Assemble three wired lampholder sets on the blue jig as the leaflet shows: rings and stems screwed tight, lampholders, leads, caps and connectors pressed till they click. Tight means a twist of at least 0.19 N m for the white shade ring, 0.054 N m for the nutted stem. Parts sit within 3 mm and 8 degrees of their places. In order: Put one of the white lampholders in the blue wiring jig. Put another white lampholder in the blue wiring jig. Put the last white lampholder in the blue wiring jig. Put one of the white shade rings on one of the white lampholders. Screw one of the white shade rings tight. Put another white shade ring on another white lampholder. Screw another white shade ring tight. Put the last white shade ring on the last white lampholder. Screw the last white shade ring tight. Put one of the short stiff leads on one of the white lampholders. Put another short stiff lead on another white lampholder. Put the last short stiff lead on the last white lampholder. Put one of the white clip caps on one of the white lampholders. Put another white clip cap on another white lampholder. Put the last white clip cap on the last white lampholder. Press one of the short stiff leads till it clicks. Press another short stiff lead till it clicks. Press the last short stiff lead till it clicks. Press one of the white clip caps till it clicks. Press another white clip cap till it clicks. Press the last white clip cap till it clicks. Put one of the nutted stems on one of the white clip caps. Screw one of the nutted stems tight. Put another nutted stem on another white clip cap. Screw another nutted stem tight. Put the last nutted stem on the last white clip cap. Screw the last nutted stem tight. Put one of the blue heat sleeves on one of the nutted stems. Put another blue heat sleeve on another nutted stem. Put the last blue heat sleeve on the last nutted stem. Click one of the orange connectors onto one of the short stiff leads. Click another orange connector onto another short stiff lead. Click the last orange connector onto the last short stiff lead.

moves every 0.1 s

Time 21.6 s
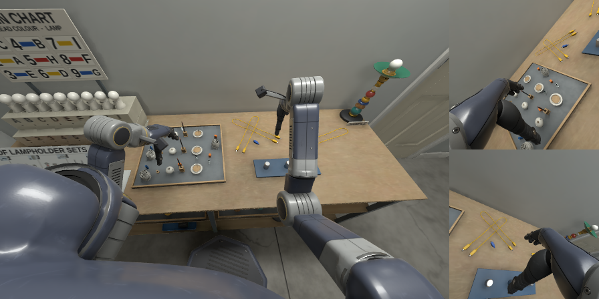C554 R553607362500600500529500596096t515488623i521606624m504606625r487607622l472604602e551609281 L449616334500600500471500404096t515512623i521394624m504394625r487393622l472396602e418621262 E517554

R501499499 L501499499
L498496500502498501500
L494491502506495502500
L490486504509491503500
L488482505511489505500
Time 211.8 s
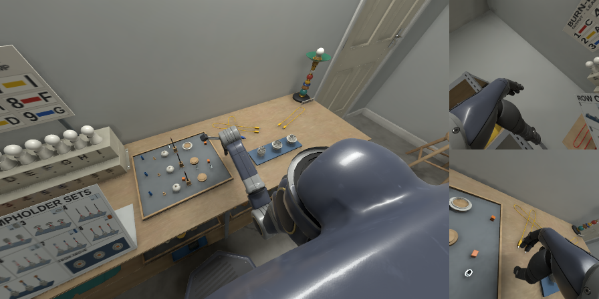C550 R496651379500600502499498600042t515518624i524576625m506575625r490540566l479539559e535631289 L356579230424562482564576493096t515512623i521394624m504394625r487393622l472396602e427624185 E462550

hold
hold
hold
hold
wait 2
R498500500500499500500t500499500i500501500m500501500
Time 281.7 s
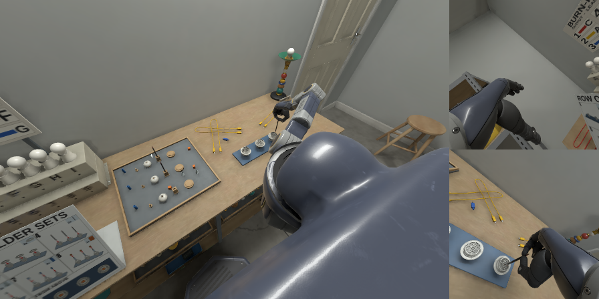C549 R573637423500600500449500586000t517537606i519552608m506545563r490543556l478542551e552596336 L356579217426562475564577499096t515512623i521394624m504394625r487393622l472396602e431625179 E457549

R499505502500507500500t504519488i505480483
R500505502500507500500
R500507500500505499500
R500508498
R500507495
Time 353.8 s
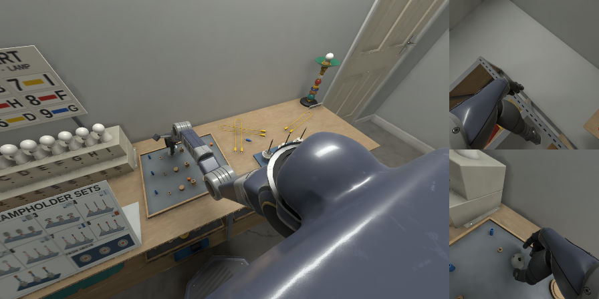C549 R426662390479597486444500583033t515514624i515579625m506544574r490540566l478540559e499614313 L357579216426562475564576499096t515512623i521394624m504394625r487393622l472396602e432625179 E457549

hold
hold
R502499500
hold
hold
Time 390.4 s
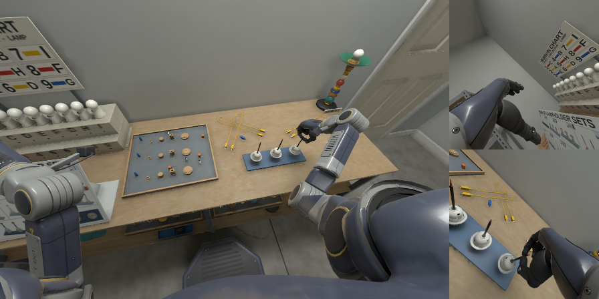C553 R592642372500600500463500593000t518537606i519552608m506545563r490543556l478542551e566620291 L371578298424562518554576465096t515512623i521394624m504394625r487393622l472396602e415623226 E489554

hold
hold
hold
hold
R500500498499500500500t502514492i503486491
R500500497t500503498i500496498
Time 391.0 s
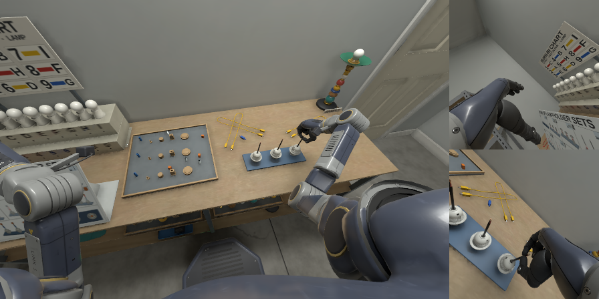C554 R592642372500600500463500593000t518537606i519552608m506545563r490543556l478542551e566620291 L371578297424562518554576465096t515512623i521394624m504394625r487393622l472396602e415623225 E489554

Rt500499500i500501500
Rt500497500i500502500
Rt500496500i500503500
Rt500494500i499507500m500500501r500500501l500500501
Rt500494500i499511499m500499505r500500503l501498503
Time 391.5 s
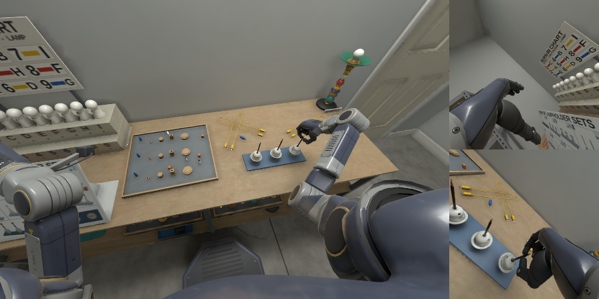C554 R592642371500600499463501593003t518533606i519557608m506545563r490543556l478542551e566620291 L371578297424562518554576465096t515512623i521394624m504394625r487393622l472396602e415623225 E489554

Rt500497501i499508500m500499506r500499503l501497504
Rm500500506r500498506l500499504
Rm500500506r500499504l500499502
Rm500499505r500500504l500500502
Rm500499504r500500502
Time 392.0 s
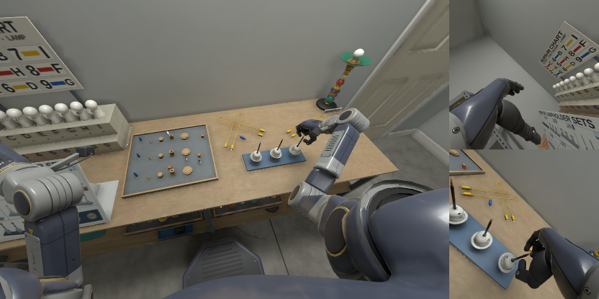C554 R592642371500600499463501593010t518530607i518565608m506544572r490541563l478539556e566620291 L371578297424562518554576465096t515512623i521394624m504394625r487393622l472396602e415623225 E489554

Rr500500502l501500502
Ri500499500r500500502
R500499499500501501500r500500502l500500502
R500500499499503504500l500500502
R500501498498506508500r500499501
R500502498497508510500
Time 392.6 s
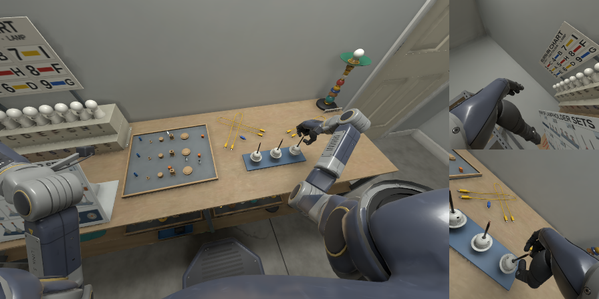C554 R592642371493600498467500595009t518529607i518564608m506543574r490541566l478539559e566620291 L371578297424562518554576465096t515512623i521394624m504394625r487393622l472396602e415623225 E489554

R501503498497509511500
R501503497498509511500
R500504497498509511500
R500507497497509511500
R501512497497507510500
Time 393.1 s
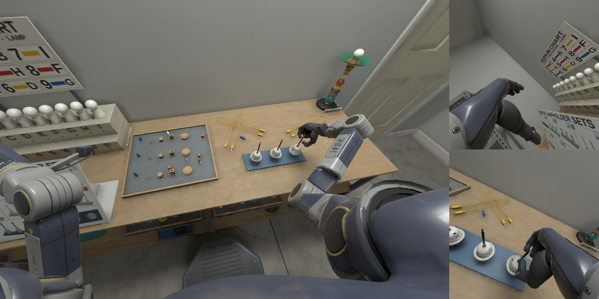C554 R591645370472596495484500599009t518530607i518564608m506543574r490540566l478539560e566620292 L371578297424562518554577465096t515512623i521394624m504394625r487393622l472396602e415623225 E489554

R501523498499505507500
R500529499500503503500
R500525499
R500517499500500500500
R500512499
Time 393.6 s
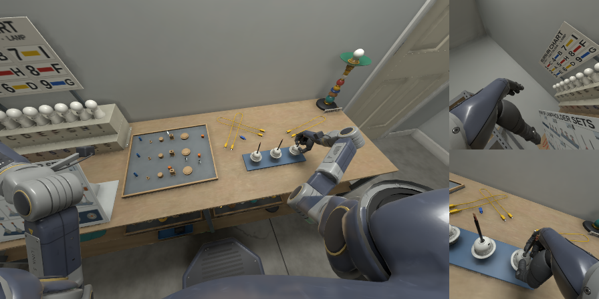C554 R591656370466594495488501599009t518530607i518563607m506543574r490540566l478539560e565621290 L371578297424562518554576465096t515512623i521394624m504394625r487393622l472396602e415623225 E489554

R500511498
R500514497i499502502
R500515496i499503504
R500514496
Rt500501500i499503504
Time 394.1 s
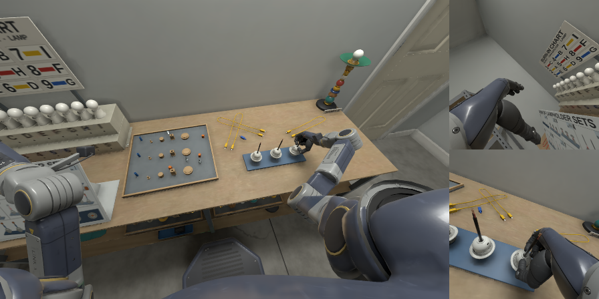C553 R592658372466594497489499599008t518530606i519562604m506543574r490540566l478539560e566621290 L371578298424562519554576465096t515512623i521394624m504394625r487393622l472396602e416623226 E489554

Rt500504499i499501503m500500498r500500498l501500499
Ri499500503m500500497r500500497l501500497
Rm500500497
Rm500500497r500500497l500500497
R500512496
R500507496t499501500i499501504m499500500r500501500l501500500
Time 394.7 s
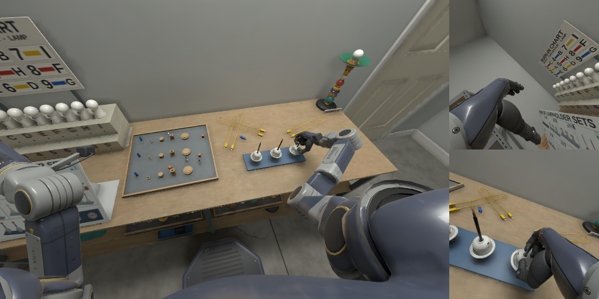C553 R592658371466594497488499599008t518530606i519563604m506543570r490540562l479539556e566621290 L371578298424562519554576465096t515512623i521394624m504394625r487393622l472396602e415623226 E489554

R500502496t499497500i499504504m500500503r500500502l500500502
R500497497t499495501i498505504m500500504l500499503
R500490497t500495501m500500502r500500502l500500502
R499479498t500498500i499505503m500500502r500500502l500500502
R498467499
